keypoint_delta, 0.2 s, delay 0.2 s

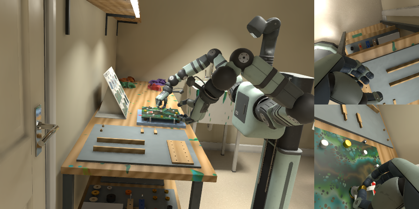R 64 432 1612, -1 100 1, -73 0 -68, 2, tips 15 28 90, 15 47 92, 6 38 53, -9 36 47. L 101 232 873, -61 24 76, -15 -97 19, 25, tips 12 -21 105, 18 -58 106, 4 -58 106, -10 -58 102. Base. Camera 500, 2 24 97, 100 -9 0

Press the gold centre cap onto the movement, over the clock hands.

R500503500498499497504499503t502519489i504482486m500499501r500500501 L500500500500495501501504499t500500500i500500500m500500500 B500500500
